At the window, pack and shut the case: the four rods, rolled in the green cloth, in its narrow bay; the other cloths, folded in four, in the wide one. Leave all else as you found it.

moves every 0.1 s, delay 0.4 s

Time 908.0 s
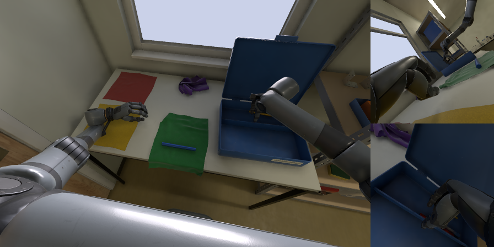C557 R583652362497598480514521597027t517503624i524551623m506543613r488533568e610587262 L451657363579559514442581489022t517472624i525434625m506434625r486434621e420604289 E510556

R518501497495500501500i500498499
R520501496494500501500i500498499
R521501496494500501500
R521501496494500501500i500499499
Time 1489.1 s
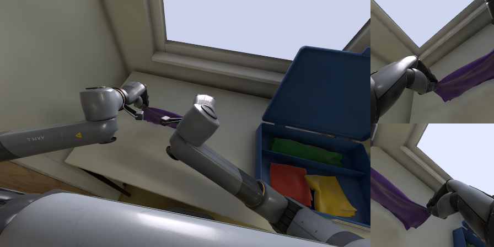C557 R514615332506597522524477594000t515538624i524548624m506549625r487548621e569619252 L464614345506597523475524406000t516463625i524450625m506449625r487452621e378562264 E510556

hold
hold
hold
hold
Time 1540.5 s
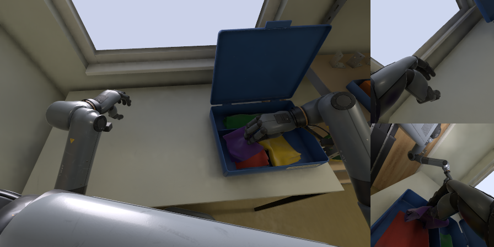C557 R558623310458591497410458492000t515535624i524550625m506552625r487547621e610602231 L442622346509595529472530409040t516481623i526425625m506425625r485425621e424619229 E510556

hold
hold
hold
hold
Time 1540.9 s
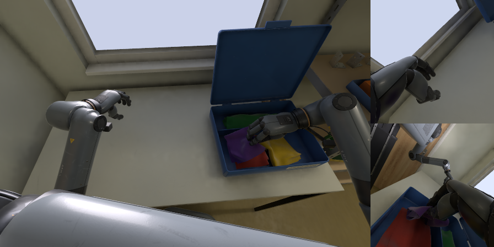C557 R560624310458591497410458492000t515535624i524550625m506552625r487547621e610602231 L442622346509595529472530409040t516481623i526425625m506425625r485425621e424619229 E510556

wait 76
R501501500
R503502501
R505504501
R507505501500501499500
R508506500
R509506500500500499500
R509507500500500499500
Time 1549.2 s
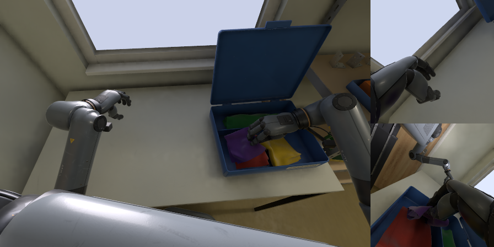C557 R561625311458591497410458492000t515535624i524550625m506552625r487547621e610602231 L442622346509595529472530409040t516481623i526425625m506425625r485425621e424619229 E510556

R508508501
R508508501500500499500
R508508501
R508508501500500499500
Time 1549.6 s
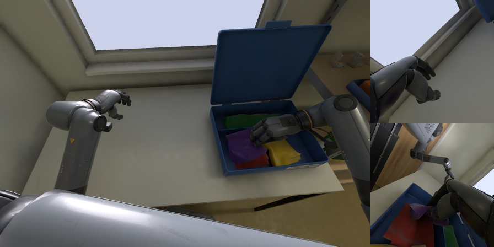C557 R565628311459591497409459493000t515535624i524550625m506552625r487547621e610602231 L442622346509595529472530409040t516481623i526425625m506425625r485425621e424619229 E510556

R507509500500500499500
R507509500500500498500
R507510500
R506510501
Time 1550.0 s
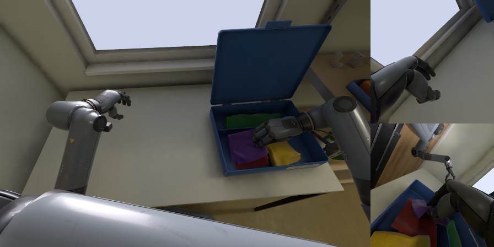C557 R569631311460592497409460493000t515535624i524550625m506552625r487547621e610602231 L442622346509595529472530409040t516481623i526425625m506425625r485425621e424619229 E510556

R506509501500500499500
R505508501
R504508500
R503506500
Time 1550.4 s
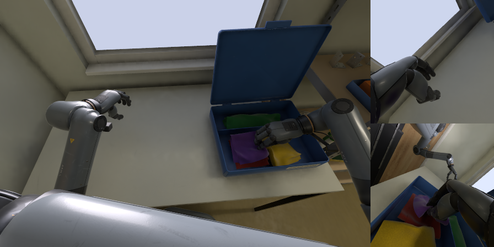C557 R572636311461592497408461493000t515535624i524550625m506552625r487547621e610602231 L442622346509595529472530409040t516481623i526425625m506425625r485425621e424619229 E510556

R502504500500500499500
R501502500
hold
hold
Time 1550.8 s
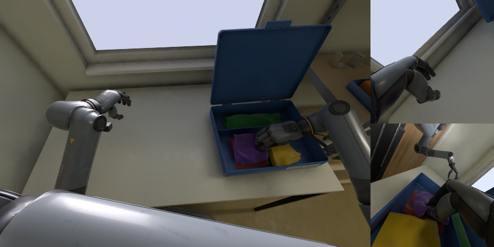C557 R573639311462593497408462493000t515535624i524550625m506552625r487547621e610602231 L442622346509595529472530409040t516481623i526425625m506425625r485425621e424619229 E510556

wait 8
R499498500500500499500t505526489i499484493m500492496r500501500
R499496499501500497500t504516494i500495497m500500498r499507501
R499497499t503500499i501509500m500509499r499517502
Rt502493500i501515501m500512500r498517500
Rt502490501i502518501m500513500r499513500
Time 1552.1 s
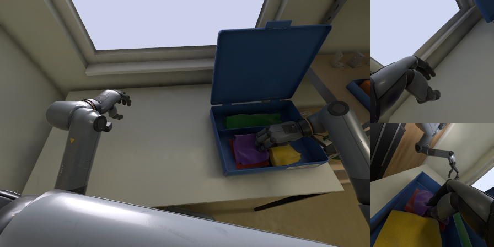C557 R574640311463593497407463493000t515535624i524550625m506552625r487547621e610602231 L442622346509595529472530409040t516481623i526425625m506425625r485425621e424619229 E510556

Ri501511500r499505499
Rt500496500i500504499m500503500
Rt500499500i500499499
hold
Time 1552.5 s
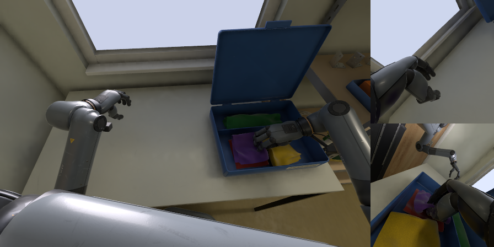C557 R574639311466594498406465492011t517533623i525560625m506561625r486563622e610601231 L442622346509595529472530409040t516481623i526425625m506425625r485425621e424619229 E510556

Ri500499500
Rt500499500i500501500m500502500r500502500
R500498500
R500495500500500499500
R501492501t500499500
R501490501500500499500
R500487500500500499500
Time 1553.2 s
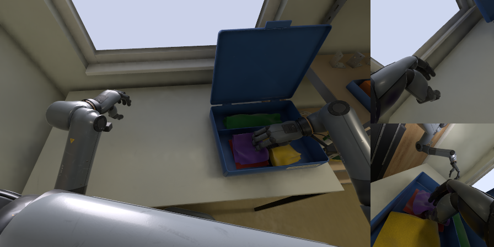C557 R574639311465594498406465493023t517527624i525566625m506566625r486566621e610601231 L442622346509595529472530409040t516481623i526425625m506425625r485425621e424619229 E510556

R500486500
R500485500500500499500
R499485500
R499486499
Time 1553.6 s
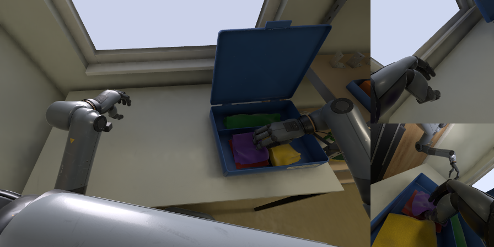C557 R574637312466594498406466493026t517526624i525568625m506568625r486568621e611601231 L442622346509595529472530409040t516481623i526425625m506425625r485425621e424619229 E510556

R499486499
R499485499
R499485498
R499487498
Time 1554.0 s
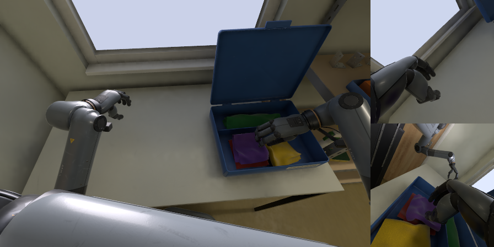C557 R574630312468595498406468493026t517526624i525568625m506568625r486568621e613599231 L442622346509595529472530409040t516481623i526425625m506425625r485425621e424619229 E510556

R499490499
R499492499
R499494499
R499497499
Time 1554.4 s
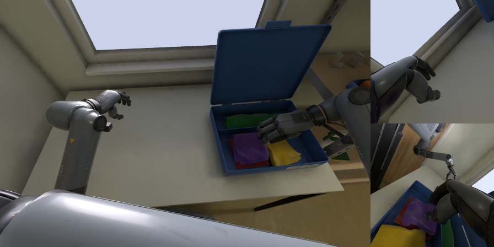C557 R574623311468595498406468493026t517526624i525568625m506568625r486568621e614598231 L442622346509595529472530409040t516481623i526425625m506425625r485425621e424619229 E510556

hold
R500500500
hold
Rt500504500i500497500m500497500r500496500
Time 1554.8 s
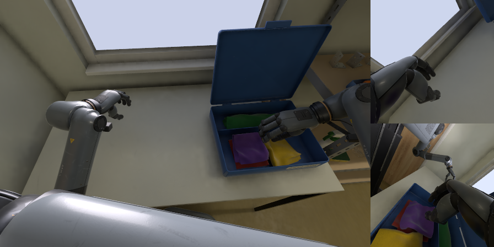C557 R573620311468595498406468493026t517526624i525568625m506568625r486568621e614597231 L442622346509595529472530409040t516481623i526425625m506425625r485425621e424619229 E510556

R497499501500502500500t500506500i500495500m500495500r501494500
R493497502499505500500m500495500
R488496503499509499500t500505500i500495500m500495500r500495500
R484495504500512498500t500503499i500498499m500499499
R481494506500514498500t501511497i500494498m500497499
R479493506500516498500t500502499i500499500m500499500
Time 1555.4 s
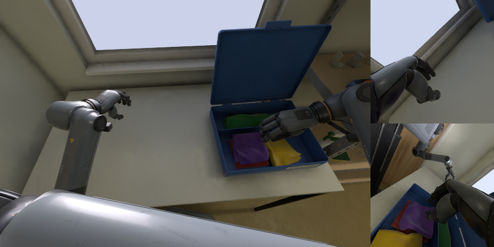C557 R573619311468595498405468494021t517528624i525565625m506566625r486565621e614597231 L442622346509595529472530409040t516481623i526425625m506425625r485425621e424619229 E510556

R478494506500517498500t501508498i500496500m500497500
R478495506500517498500t501512496i499493498m500496499
R478496506500517499500t499496501i500501500m500499500
R478497506500517499500i500503501
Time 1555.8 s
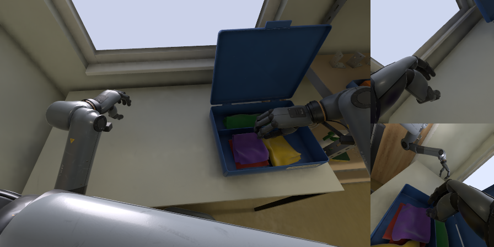C557 R567618312470595501405470507012t517533623i525561624m506562624r486560621e614598228 L442622346509595529472530409040t516481623i526425625m506425625r485425621e424619229 E510556

R479498506500517499500t499490503
R479499506500517499500i500502501
R479500506501517500500
R479500505501517500500
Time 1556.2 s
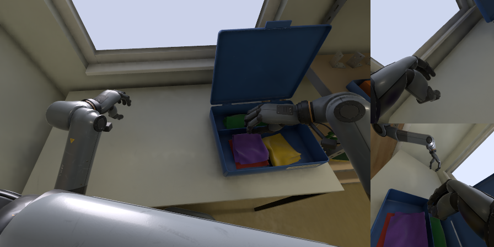C557 R557615316475596508410473534000t518543620i524556623m506558624r486560621e613599224 L442622346509595529472530409040t516481623i526425625m506425625r485425621e424619229 E510556

R479501505500517500500
R479501506500517499500
R479502506500517499500
R479502506501517500500
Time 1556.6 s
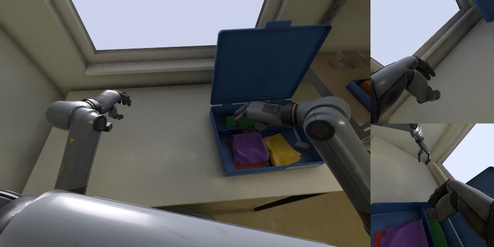C557 R548615319479597514421475556010t516533623i525560625m506560624r486560621e610601223 L442622346509595529472530409040t516481623i526425625m506425625r485425621e424619229 E510556

R479502506501517500500
R479502505500517499500
R480503505500517499500
R480504506500517500500
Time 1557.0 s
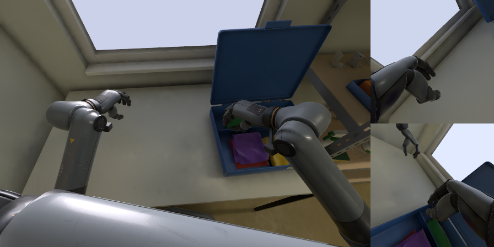C557 R539615321484597518438476574010t517533623i525560625m506560624r486560621e604607224 L442622346509595529472530409040t516481623i526425625m506425625r485425621e424619229 E510556

R480505506500517500500
R480505506500517499500
R480505506500517499500
R480505506500517500500
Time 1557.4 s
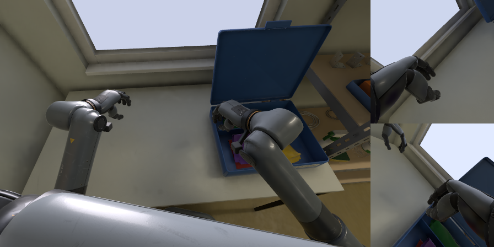C557 R530616324489597522459476588010t517533623i525560625m506560624r486560621e593615228 L442622346509595529472530409040t516481623i526425625m506425625r485425621e424619229 E510556

R481506505500517500500
R481508505500517500500
R482507505500515500500e481501516
R485506504500513500500e492498520
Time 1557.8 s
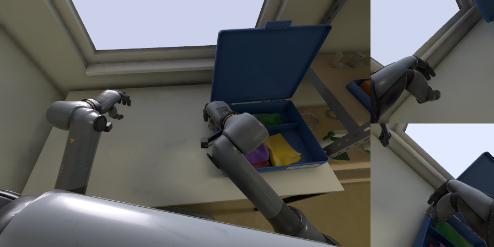C557 R522618327495597523483476596010t517533623i525560625m506560624r486560621e580621233 L442622346509595529472530409040t516481623i526425625m506425625r485425621e424619229 E510556

R490505503500510500500e496497517
R493504502500506500500e497498512
R496502501500503500500e498499506
Re499499502
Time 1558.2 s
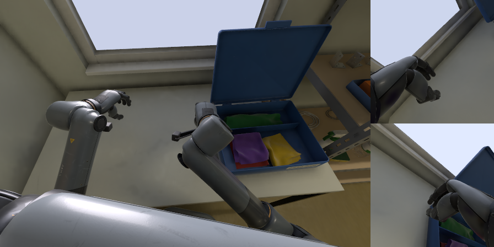C557 R514621329501597524507476597010t517533623i525560625m506560624r486560621e568623239 L442622346509595529472530409040t516481623i526425625m506425625r485425621e424619229 E510556

hold
hold
hold
hold
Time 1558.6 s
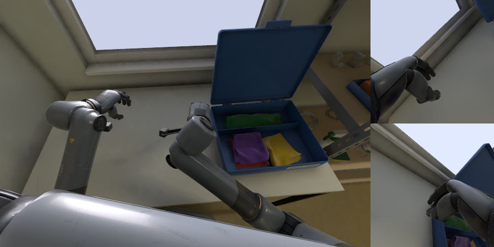C557 R511622330504597524517476596010t517533623i525560625m506560624r486560621e567622244 L442622346509595529472530409040t516481623i526425625m506425625r485425621e424619229 E510556

R504499499500499500500
R510499498499498500500
R516499498498497500500
R520499498498496500500
R524499497498495500500
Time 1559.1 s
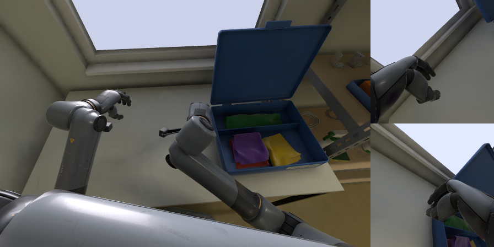C557 R511623330504597523517476596010t517533623i525560625m506560624r486560621e567622244 L442622346509595529472530409040t516481623i526425625m506425625r485425621e424619229 E510556

R528499496497495500500
R529499496497495500500
R529499496497495500500e523495488
R529499496497495500500
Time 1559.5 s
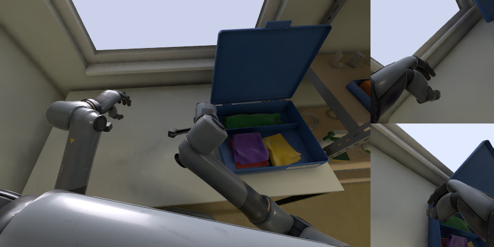C557 R517622329503598522513478597010t517533623i525560625m506560624r486560621e571622241 L442622346509595529472530409040t516481623i526425625m506425625r485425621e424619229 E510556

R529500496496495500500
R529500496496496500500
R529501496496497500500
R529503496496497500500
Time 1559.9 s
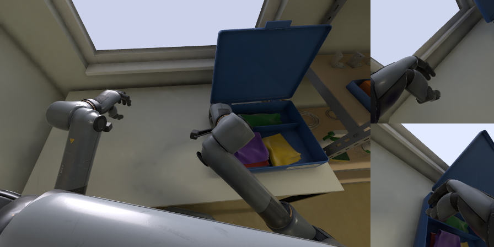C557 R529622327501598518506482598010t517533623i525560625m506560624r486560621e581620236 L442622346509595529472531409040t516481623i526425625m506425625r485425621e424619229 E510556

R528505496496497500500
R528506496497497499500
R527508496497497499500
R526512496496497500500
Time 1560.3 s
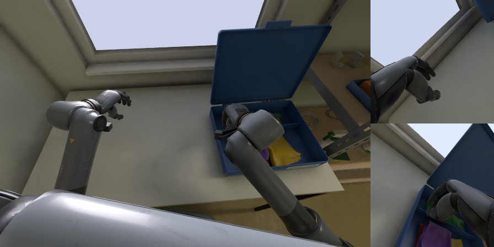C557 R541622325500599512499488599010t517533623i525560625m506560624r486560621e588618230 L442622346509595529472531409040t516481623i526425625m506425625r485425621e424619229 E510556

R522515497497498500500
R513519498498499500500
R505520499
R501517499
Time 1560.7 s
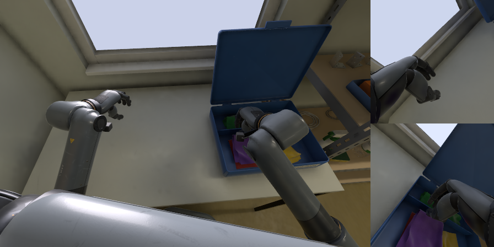C557 R553625323500600507494493600010t517533623i525560625m506560624r486560621e594615224 L442622346509595529472530409040t516481623i526425625m506425625r485425621e424619229 E510556

R500511500
R500506500
hold
hold
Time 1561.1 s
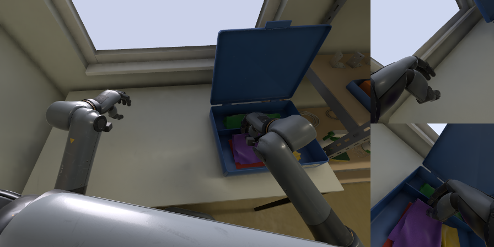C557 R559633322499600503492497600010t517533623i525560625m506560624r486560621e596613218 L442622346509595529472530409040t516481623i526425625m506425625r485425621e424619229 E510556

R499500500
hold
R500501500
R500502500
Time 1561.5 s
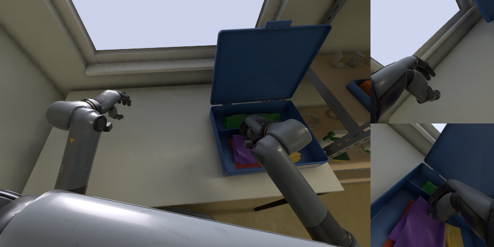C557 R559636322499600503492497600010t517533623i525560625m506560624r486560621e595613217 L442622346509595529472530409040t516481623i526425625m506425625r485425621e424619229 E510556

R500504500
R500505500
R500506500500500499500
R500506500
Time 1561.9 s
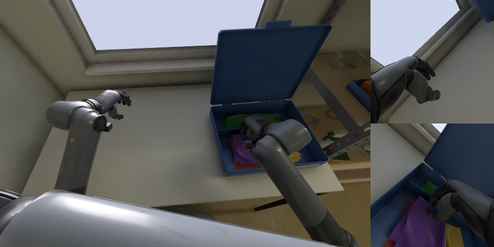C557 R559636322499600503492497600010t517533623i525560625m506560624r486560621e595613217 L442622346509595529472530409040t516481623i526425625m506425625r485425621e424619229 E510556

R500506500
R500507500
R500506500
R500505500
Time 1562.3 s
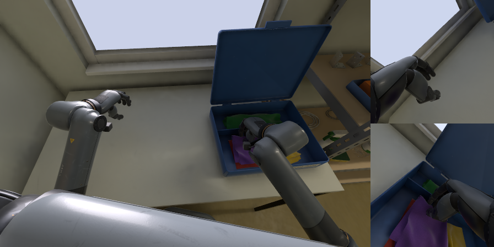C557 R559638322500600503492497600010t517533623i525560625m506560624r486560621e595613217 L442622346509595529472530409040t516481623i526425625m506425625r485425621e424619229 E510556

R500504500
R500503500
R500502500
hold
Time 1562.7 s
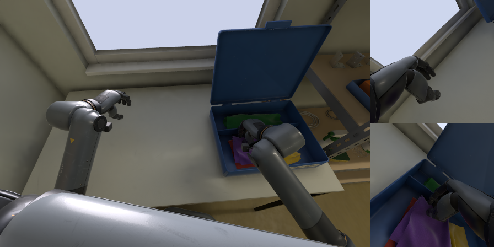C557 R559641322500600503492497600010t517533623i525560625m506560624r486560621e595614216 L442622346509595529472530409040t516481623i526425625m506425625r485425621e424619229 E510556

hold
hold
hold
R500501500m500501501
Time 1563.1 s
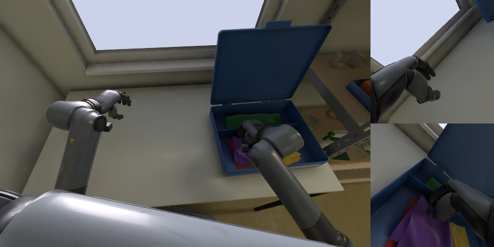C557 R559642323500600503492497600010t517533623i525560625m506560624r486560621e594614216 L442622346509595529472530409040t516481623i526425625m506425625r485425621e424619229 E510556

R500502500
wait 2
R500501500
hold
R500501500
R500501500
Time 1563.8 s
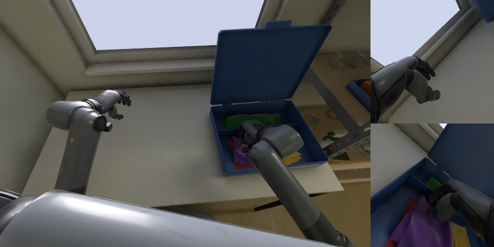C557 R559643323500600503492497600010t517533623i525560625m506560625r486560621e594614216 L442622346509595529472530409040t516481623i526425625m506425625r485425621e424619229 E510556

Rm500500499
R500501500
R500501500m500499499
R500502500
hold
Rm500500501
hold
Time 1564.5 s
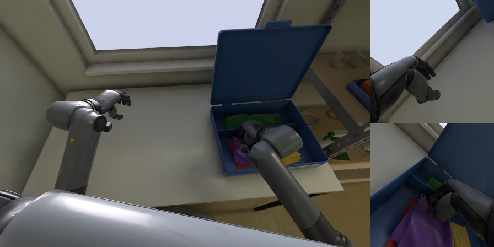C557 R559643323500600503492497600010t517533623i525560625m506560625r486560621e594614215 L442622346509595529472530409040t516481623i526425625m506425625r485425621e424619229 E510556

R500501500
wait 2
Rt501501500
hold
R500499500r500501499
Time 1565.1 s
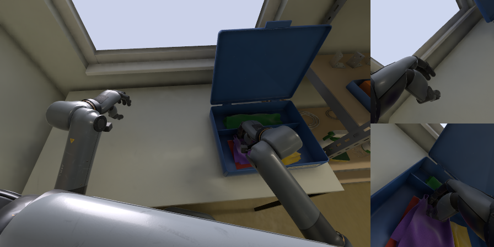C557 R559644323500600503492497600010t516533623i525560625m506560625r486560621e594614215 L442622346509595529472530409040t516481623i526425625m506425625r485425621e424619229 E510556

R500496500
R500492500
R500489500500499500500
R500486500t499500500r500500501
R500484500500500501500
R499482500501501501500
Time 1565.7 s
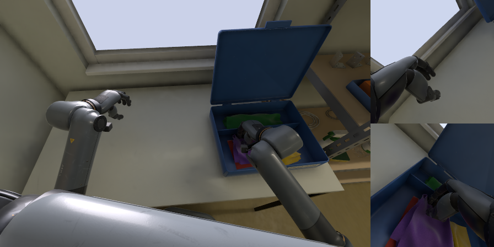C557 R559643323500600503492497600009t517534623i525560625m506560625r486561620e594614215 L442622346509595529472530409040t516481623i526425625m506425625r485425621e424619229 E510556

R496482501502501500500
R493483501502501500500
R491485501502502500500
R490487501503502500500
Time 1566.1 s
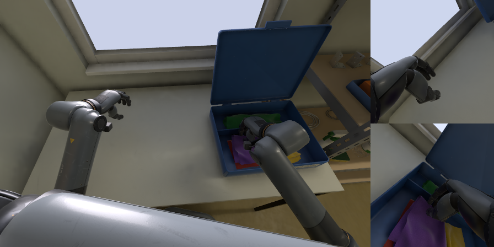C557 R559636322499600504492496600009t517534623i525560625m506560625r486561621e595613217 L442622346509595529472530409040t516481623i526425625m506425625r485425621e424619229 E510556

R490488501503502500500
R492491501502502500500
R494494501502502500500
R496497501
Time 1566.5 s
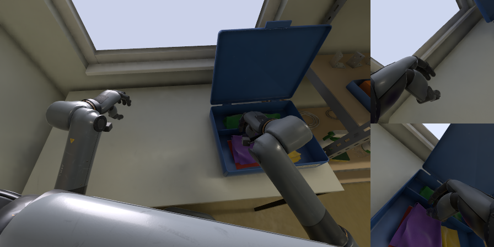C557 R557630323500600506494494600009t516534623i525560625m506560625r486561621e594614219 L442622346509595529472530409040t516481623i526425625m506425625r485425621e424619229 E510556

R498498500
hold
hold
hold
